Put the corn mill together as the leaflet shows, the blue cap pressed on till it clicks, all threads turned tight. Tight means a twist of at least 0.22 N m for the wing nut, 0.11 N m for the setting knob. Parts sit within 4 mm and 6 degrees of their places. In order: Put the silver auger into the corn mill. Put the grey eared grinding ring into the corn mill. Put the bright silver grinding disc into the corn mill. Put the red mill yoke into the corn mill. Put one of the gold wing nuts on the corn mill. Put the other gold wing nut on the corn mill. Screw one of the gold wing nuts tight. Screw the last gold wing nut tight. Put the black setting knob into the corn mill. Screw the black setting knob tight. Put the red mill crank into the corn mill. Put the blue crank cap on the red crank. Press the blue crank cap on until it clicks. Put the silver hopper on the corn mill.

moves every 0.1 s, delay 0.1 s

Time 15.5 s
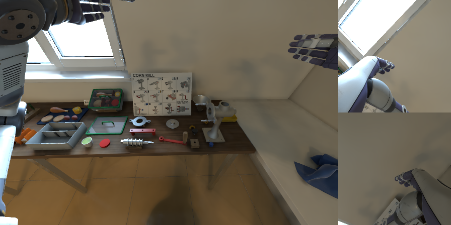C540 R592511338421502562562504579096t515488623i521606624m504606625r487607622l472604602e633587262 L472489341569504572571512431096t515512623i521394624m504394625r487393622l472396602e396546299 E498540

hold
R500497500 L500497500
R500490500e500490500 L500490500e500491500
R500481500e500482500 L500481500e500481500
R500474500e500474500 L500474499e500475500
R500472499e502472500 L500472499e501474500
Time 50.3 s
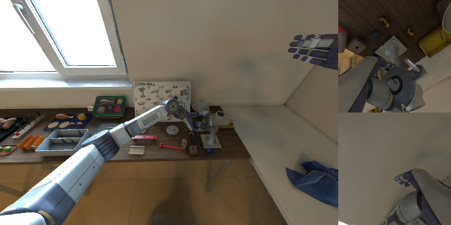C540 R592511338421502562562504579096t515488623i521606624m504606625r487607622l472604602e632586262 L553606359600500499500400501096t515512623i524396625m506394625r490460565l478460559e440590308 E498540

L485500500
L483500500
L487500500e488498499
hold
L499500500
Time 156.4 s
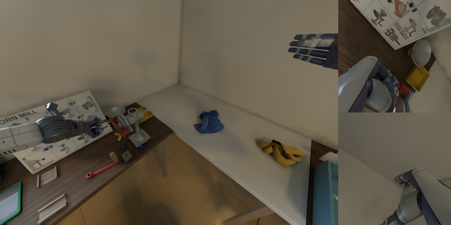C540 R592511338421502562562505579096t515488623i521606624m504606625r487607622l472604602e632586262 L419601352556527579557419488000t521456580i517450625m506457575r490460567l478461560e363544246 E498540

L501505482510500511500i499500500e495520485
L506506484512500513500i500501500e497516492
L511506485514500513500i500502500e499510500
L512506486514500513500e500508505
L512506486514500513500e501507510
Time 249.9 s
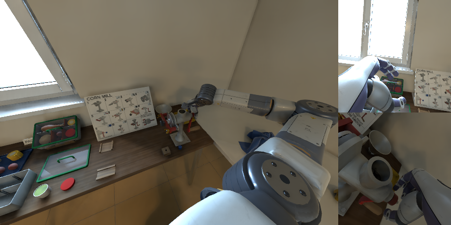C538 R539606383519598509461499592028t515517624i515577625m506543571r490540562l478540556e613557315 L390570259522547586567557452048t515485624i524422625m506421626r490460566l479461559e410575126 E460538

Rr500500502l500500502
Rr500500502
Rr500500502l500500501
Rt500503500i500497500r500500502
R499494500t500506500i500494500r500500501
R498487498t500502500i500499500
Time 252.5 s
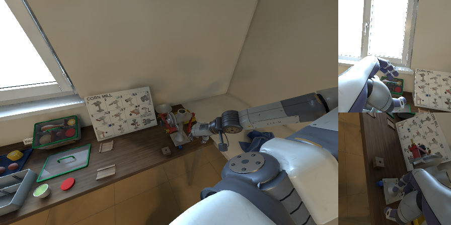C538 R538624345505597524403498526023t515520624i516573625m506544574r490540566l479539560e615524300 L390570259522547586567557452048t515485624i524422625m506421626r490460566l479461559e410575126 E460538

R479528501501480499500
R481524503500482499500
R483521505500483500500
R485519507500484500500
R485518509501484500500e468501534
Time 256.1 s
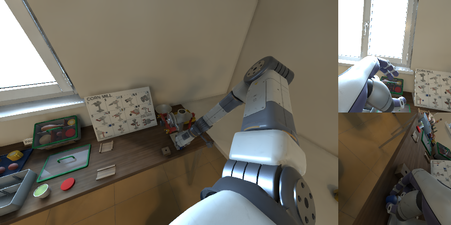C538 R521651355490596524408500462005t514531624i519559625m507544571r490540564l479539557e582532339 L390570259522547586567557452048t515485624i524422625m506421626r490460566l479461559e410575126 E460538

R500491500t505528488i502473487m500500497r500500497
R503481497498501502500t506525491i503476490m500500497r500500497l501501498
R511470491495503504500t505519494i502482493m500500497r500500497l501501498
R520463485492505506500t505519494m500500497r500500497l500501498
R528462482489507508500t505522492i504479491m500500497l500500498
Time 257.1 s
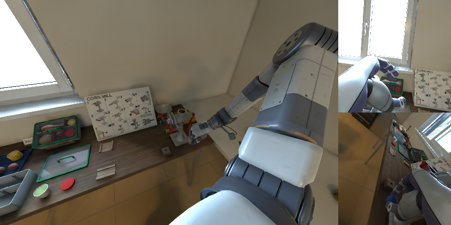C538 R538624346471596500406472483005t517533623i516560625m507545563r490541557l478541551e587511325 L390570259523546586567557452048t515485624i524422625m506421626r490460566l479461559e410575126 E460538

R522478509485509511500t505540479r500501499
R519481513485509511500r500501499
R516484516485509510500r500502499
R514487519485509510500
R512489521485509511500t504537481i508463478
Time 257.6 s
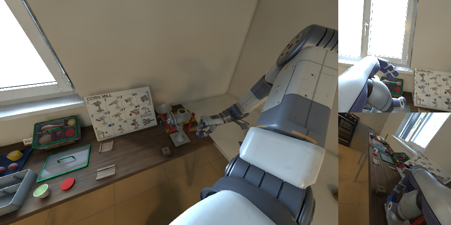C538 R546614352453587483412454508004t517533623i516559625m507545563r490543556l478541551e590514325 L390570259523546586567557452048t515485624i524422625m506421626r490460566l479461559e410575126 E460538

R511491522486509511500t502530486i506469484m500500499l500501499
R510492524486510511500t502529487i506470485
R509494525486510510500t502522492i504477490m500501499r500500499
R507496525485509510500t502520493i503479491
R506496525485509510500t502518494i503481492
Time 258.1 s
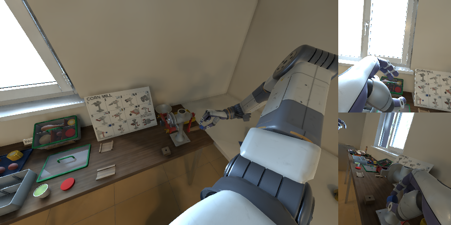C538 R550609363435571472424444534006t516532624i516560625m507546562r490543555l478542550e595525327 L390570259523547586567557452048t515485624i524422625m506421626r490460566l479461559e410575126 E460538

R506497525486510511500m500500501
R506498525486510511500e508526503
R506499526486510511500
R506499527486509510500
R506500527486510510500l500500501
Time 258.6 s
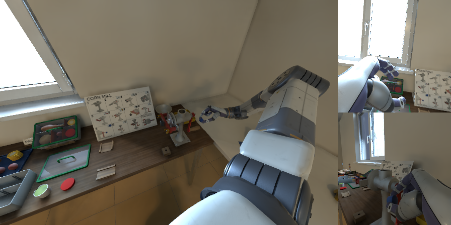C538 R552607376419550468442443559006t516531624i516559625m507546562r490543555l478542550e600539328 L390570259523547586567557452048t515485624i524422625m506421626r490460566l479461559e410575126 E460538

R506501526486510510500r500500501
R506501524486510511500t502522492i504479491
R503501521486509511500t502520493i503482493
R497501515487508509500
R490501508491506506500
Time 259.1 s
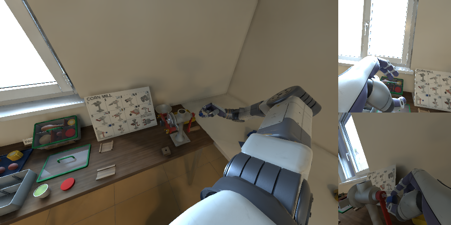C538 R554607387408527472462451579006t516531624i516560625m507546562r490543556l478542551e604553326 L390570259522547586567557452048t515485624i524422625m506421626r490460566l479461559e410575126 E460538

R486500501496504503500
R488500497
hold
R499500499500500500500
hold
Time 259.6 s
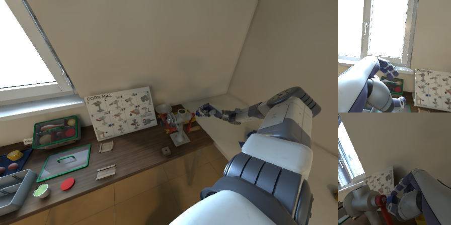C538 R550607387406524475466453582006t516531624i516560625m507546562r490543556l478542551e604552326 L390570259523546586567557452048t515485624i524422625m506421626r490460566l479461559e410575126 E460538

hold
R498499498500503501500
R497497497499507503500
R497498497499506502500
R497499498
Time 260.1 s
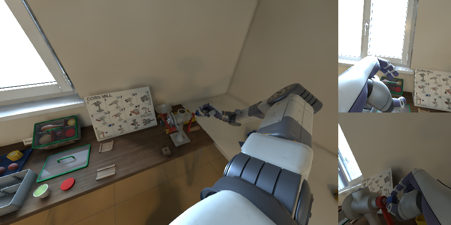C538 R549606386404521480473454584006t516531624i516560625m507546562r490543556l478542551e603548327 L390570259522547586567557452048t515485624i524422625m506421626r490460566l479461559e410575126 E460538

hold
R499500500
hold
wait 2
R499500500
R498500499
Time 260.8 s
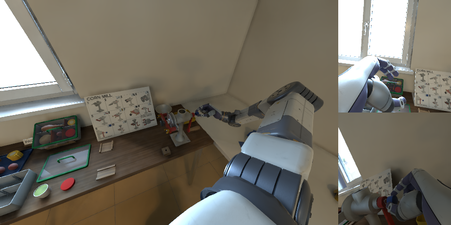C538 R548606386404521481473453584006t516531624i516560625m507546562r490543556l478542551e603548327 L390570259522546586567557452048t515485624i524422625m506421626r490460566l479461559e410575126 E460538

R497500499
R496500499
R497500499
hold
hold
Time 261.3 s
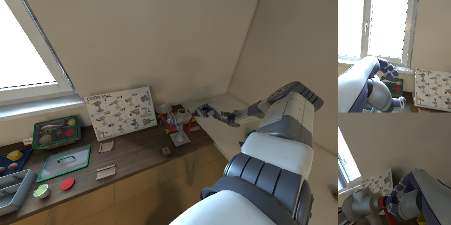C538 R547606386404521481473453584006t516531624i516560625m507546562r490543556l478542551e603547327 L390570259522547586567557452048t515485624i524422625m506421626r490460566l479461559e410575126 E460538

R499500499
R497500499
R496500498
R496500498
hold
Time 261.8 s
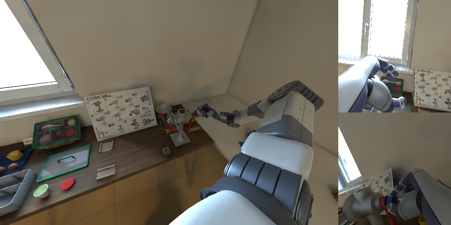C538 R545606385404521481473454584006t516531624i516560625m507546562r490543556l478542551e603547327 L390570259522547586567557452048t515485624i524422625m506421626r490460566l479461559e410575126 E460538

R499500500
hold
hold
Rt501510497i502490497
Rt499500500i500499500
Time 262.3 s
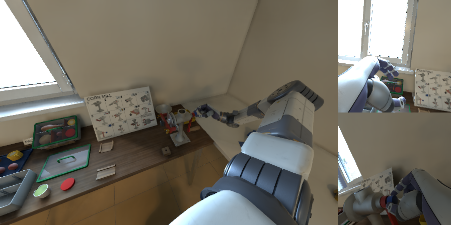C538 R545606385404521481473453584007t516531624i516560625m507546562r490543556l478542551e603547327 L390570259522547586567557452048t515485624i524422625m506421626r490460566l479461559e410575126 E460538

Rt500498500i500502500
Rt500496500i499504500
Rt500490500i499511500m500500502r500499502l500499501
Ri500511500m500498506r500500504l501498504
Rt500495500m500499504r500499504l500499503
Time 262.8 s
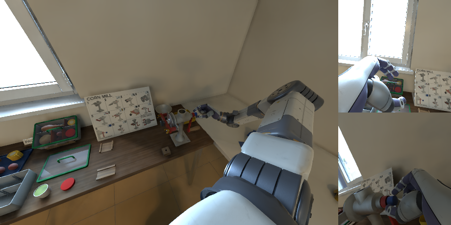C538 R545606385404521481473453584021t515522624i515571625m507545565r490543558l478541553e603547327 L390570259522547586567557452048t515485624i524422625m506421626r490460566l479461559e410575126 E460538

Rm499499508r500499503l501498505
Rr500497504l500500503
Rm500500505r500498504l500500502
R504500501m500500502l500500502
R511500504r500500502
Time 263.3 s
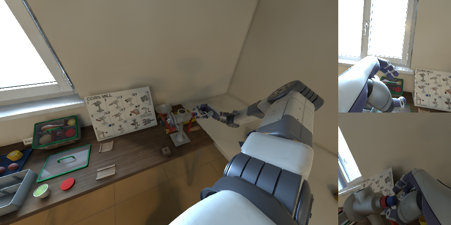C538 R546606385404521481473453584023t515520624i515574625m506544573r490540564l478540558e603547327 L390570259522547586567557452048t515485624i524422625m506421626r490460566l479461559e410575126 E460538

R517500506r500500502
R519499507
R515499506l501499501
hold
hold
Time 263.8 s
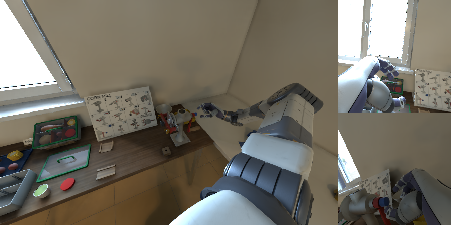C538 R553606388404521481473454584023t515520624i515574625m506544574r490540566l479539559e603549326 L390570259522547586567557452048t515485624i524422625m506421626r490460566l479461559e410575126 E460538

hold
hold
Rt500506500i505496500m500495502
Rt500519500i505492501m500499506
Ri505491501m500502509
Ri502491501m500503510
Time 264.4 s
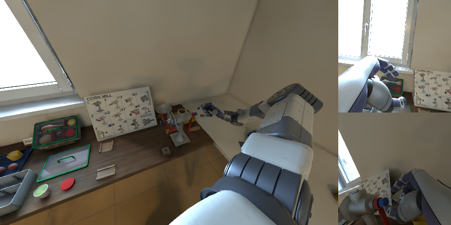C538 R552606388404521481473454584008t515532624i520568626m506541578r490540566l479539560e603549326 L390570259522547586567557452048t515485624i524422625m506421626r490460566l479461559e410575126 E460538

Rt500504500i500491500m500501507
Ri499490498m499499506
Rm499499505
Ri500497499m500499505
Rm500500506
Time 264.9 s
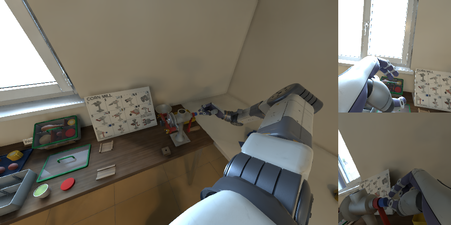C538 R552606388404521481473454584000t515539624i521555625m505542590r490540566l479539560e603549326 L390570259522547586567557452048t515485624i524422625m506421626r490460566l479461559e410575126 E460538

Rm500500506
Rm500500506
Rm500500506
Rm500500506
R500500500498500500500m500501506
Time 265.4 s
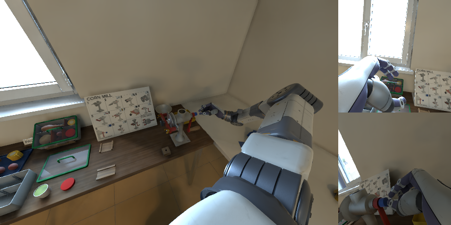C538 R552606388404521481473454584000t516538625i521555625m505542601r490540566l479539560e603549326 L390570259522547586567557452048t515485624i524422625m506421626r490460566l479461559e410575126 E460538

R500501500494500500500m500501506
R501501501489499499500m500502506
R501501501485499499500m499502506
R500501502482498499500m500502505
R500501501481498500500m500502505
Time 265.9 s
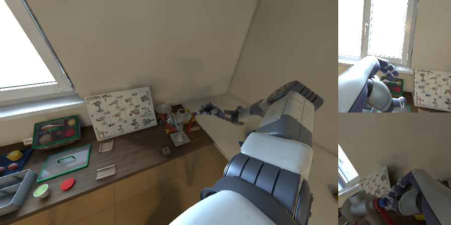C538 R553606388405518475471471591000t515539625i521555625m505545610r490540566l479539560e602546327 L390570259522547586567557452048t515485624i524422625m506421626r490460566l479461559e410575126 E460538

R500501502481498500500m500502505
R500501502482499499500m500503505
R500502501482499499500m499503505
R500502500482498499500m499503505
R500502501481498500500m500503505
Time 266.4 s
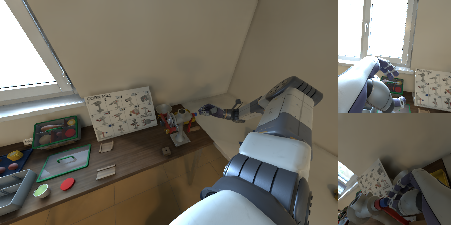C538 R553606388406509468468501595000t515539624i521555625m504549619r490540566l479539560e601544328 L390570259522547586567557452048t515485624i524422625m506421626r490460566l479461559e410575126 E460538

R500501502481498500500m500504505e493495505
R501501501483498499500m500504505
R500501501487499499500
R500501501492499500500m500501501
R500500500
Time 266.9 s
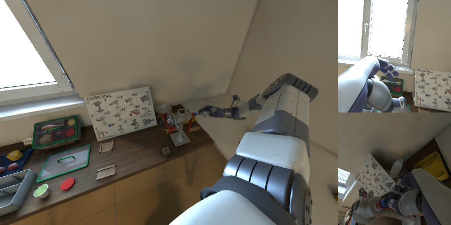C538 R553607389406501465466525591001t515539624i521555625m504554626r490540566l479539560e598542330 L390570259522547586567557452048t515485624i524422625m506421626r490460566l479461559e410575126 E460538

R501500500499500500500
hold
hold
R498500499
R496500498
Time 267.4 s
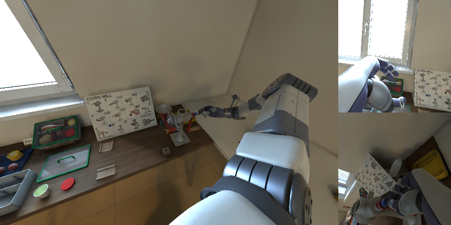C538 R553607389406501465466526590001t515539624i521555625m504554625r490540566l479539560e598542330 L390570259522547586567557452048t515485624i524422625m506421626r490460566l479461559e410575126 E460538

R494500497
R493500496
R493501496
R494501497
R494500498
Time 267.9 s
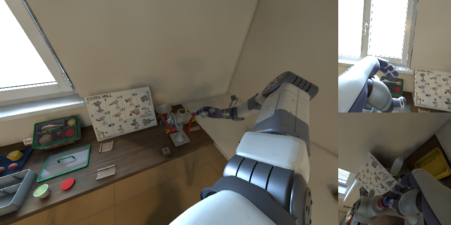C538 R550607387406501465466526590001t515539624i521555625m504554625r490540566l479539560e598541331 L390570259522547586567557452048t515485624i524422625m506421626r490460566l479461559e410575126 E460538

R494500498
R494500497
R492499496m499502501
R489499494i500499500m499504503
R486499493t500501500m499505504
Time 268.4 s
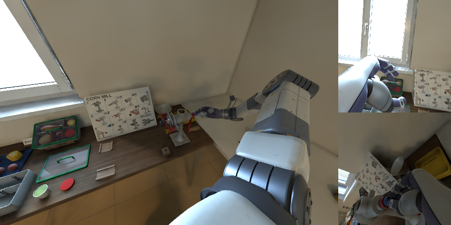C538 R547607386406501465467526591000t515539624i521555625m504552624r490540566l479539560e596539330 L390570259522547586567557452048t515485624i524422625m506421626r490460566l479461559e409575125 E460538

R484499492i500499501m499507505
R481499490t500502500i500498501m499508505
R478499488i501499500m500510505
R475499487t500504499m500512506
R473498486
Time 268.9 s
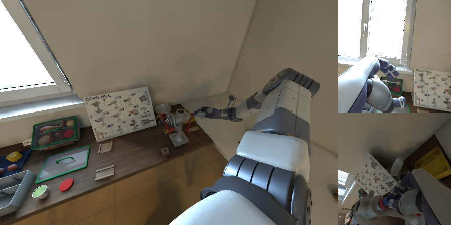C538 R545608386406501467468526591000t516539625i522553626m504553624r490540566l479539560e594538330 L390569259522547585566557451048t515485624i524422625m506421626r490460566l479461559e408575125 E460538

R471497486
Rt498501499i498501499m499503502
Rt497502498i497502499m499505503
Rt496503498m499507504
Rt495505498i497501501
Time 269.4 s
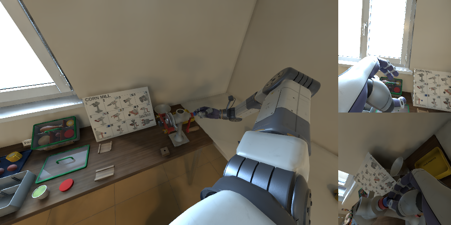C538 R545608386406501467468526591002t517538624i520557625m504553623r490540566l479539560e594538330 L389569259522547585566557451048t515485624i524422625m506421626r490460566l479461559e407575125 E460538

Rt493506499i499497501m500505505
R474496488t491507499i501492499m501504504
R477496490
R482496492t497501500i503496498m501502504
R489495495t495501500i503497499
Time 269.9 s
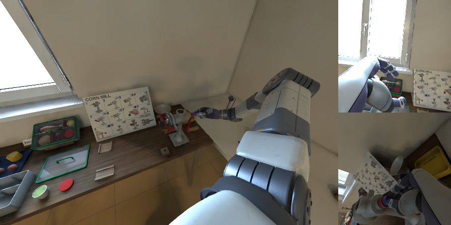C538 R546608386406501466467527591001t517539625i521556626m504553624r490540566l479539560e594539330 L390569259522547585566557452048t515485624i524422625m506421626r490460566l479461559e408575125 E460538

R496495498t494501499i503497498
R503495501t492502499i500496498m499504504
R509496504t492502498i497496498m499506504
R512498505t499500500i497500500m498507503
R511501504t504499500i498502501m499502499
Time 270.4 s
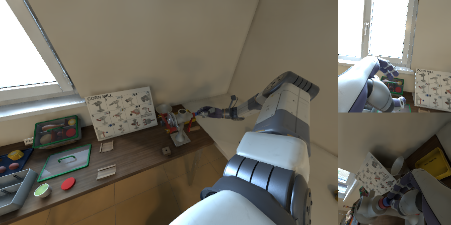C538 R551607388407501465466526590000t509541623i521552624m503558629r490540566l479539560e598541330 L390570259523546586567557452048t515485624i524422625m506421626r490460566l479461559e411575126 E460538

R507501503t506499501i500502501m501497497
Rm501496497
hold
hold
Rm500499500
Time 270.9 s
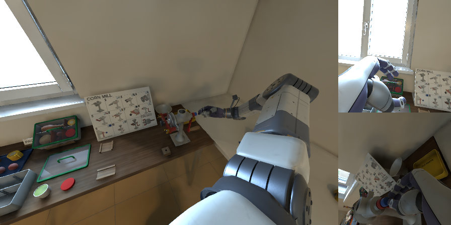C538 R553607388406501465466526590000t515540624i521554625m504555625r490540566l479539560e599542330 L390570259523546586567557452048t515485624i524422625m506421626r490460566l479461559e410575126 E460538

Rt500497501i500505502m500501500
Rt500484503i501520504m500511503
Rt500466503i502537503m501529504
Rt500457498i502541498m502536502
Rt500465495i501530495m502533498
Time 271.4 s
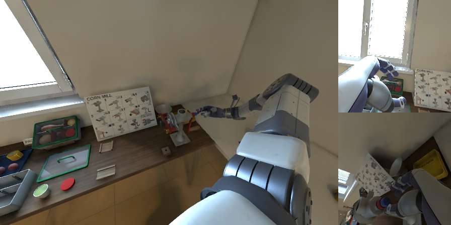C538 R553607388406501465466526590064t515507627i523591628m505582629r490540566l479539560e599542330 L390570259522547586567557452048t515485624i524422625m506421626r490460566l479461559e410575126 E460538

Ri501515496m502524496
hold
hold
hold
R507498503t500516502i500489501m500489500
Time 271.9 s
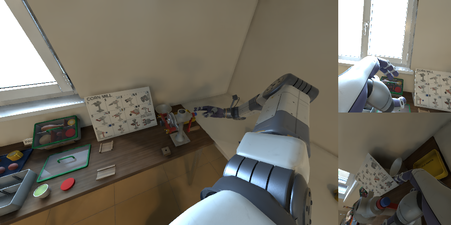C538 R553607388406501465466526590096t515488623i524604625m507606625r490540566l479539560e599542330 L390570259522547586567557452048t515485624i524422625m506421626r490460566l479461559e410575126 E460538

R515495506499500501500t500517502
R519491509496504504500t500514501i500490500m500489500
R517488510493508507500t500509500i500492499m500489500
R510486508491511510500t500510500i500491500m500488500
R503486506490511511500t500511500i500490500m500488500
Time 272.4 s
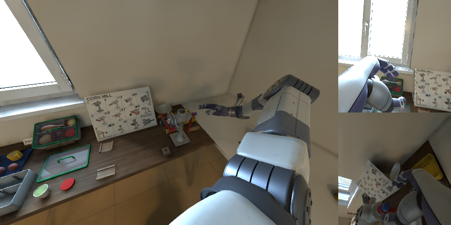C538 R560602393404491473472531591062t515509625i524586626m506586626r490540566l479539560e599542329 L390570259522547586567557452048t515485624i524422625m506421626r490460566l479461559e410575126 E460538

R500487505489512512500t500509500i500489500m500488500
R500487505489512512500t500502500i500491500m500495500
R500487505489513512500t500502500m500496500
R500487504489512512500t500501499i500498499m500498499
R499487504489512512500t501511498i500495499m500493498r500501498l500501498
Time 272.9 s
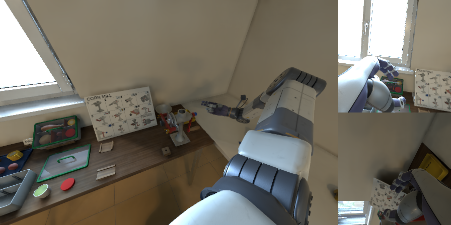C538 R560594396405468497483543589042t515517625i524574626m506575625r490540566l479539560e598536329 L390570259522547586567557452048t515485624i524422625m506421626r490460566l479461559e410575126 E460538

R499486504489512511500t500503499i500498499m500498499r500501500l500501500
R499486505489513511500t500499500i500501500m500501500l500500501
R499486505489513512500m500503501r500500501
R499486504490512512500
R499486504489512512500e493481497
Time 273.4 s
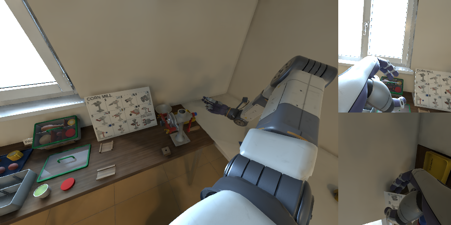C538 R560587399416452524492556582040t515520624i524574625m506574625r490540566l479539560e596527327 L390570259522547586567557452048t515485624i524422625m506421626r490460566l479461559e410575126 E460538

R499486505489512511500
R498486505489512511500
R498485505489512512500
R498485504489512512500
R499485505489512512500
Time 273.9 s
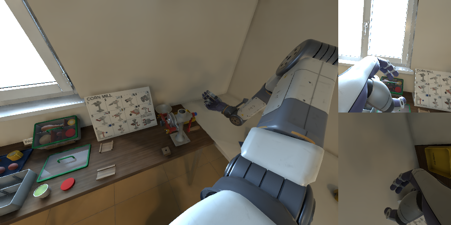C538 R560579403434444550495570571040t515519624i524574625m506575625r490540566l479539560e593517324 L390570259522546586567557452048t515485624i524422625m506421626r490460566l479461559e410575126 E460538

R498485505490512511500
R497485505490512512500
R497484505489513512500e492479490
R498484505489513512500e490478489
R498484505489512511500
